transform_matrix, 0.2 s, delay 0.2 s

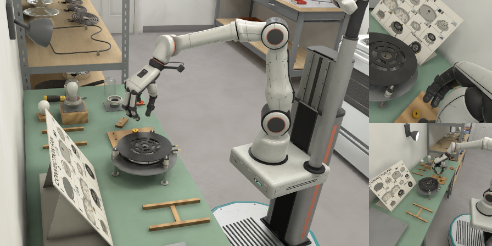R 557 -236 139, -2 3 -100, 99 14 -2, 33, tips 22 38 176, 34 92 177, 9 94 177, -14 57 93, -30 56 84. Base. Camera 1146 1112 919, -44 -76 -48, -88 47 8
matrix: -0.138 0.990 -0.020 0.557 0.990 0.139 0.031 -0.236 0.034 -0.015 -0.999 0.139; gripper: 0.033; thumb: 0.022 0.038 0.176; index: 0.034 0.092 0.177; middle: 0.009 0.094 0.177; ring: -0.014 0.057 0.093; little: -0.030 0.056 0.084
base: 0.000 0.000 0.000

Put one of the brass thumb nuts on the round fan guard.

matrix: -0.023 1.000 -0.014 0.553 0.999 0.023 0.023 -0.273 0.023 -0.014 -1.000 0.121; thumb: 0.022 0.039 0.177; index: 0.034 0.094 0.178; middle: 0.009 0.094 0.178; ring: -0.014 0.057 0.094; little: -0.030 0.055 0.084
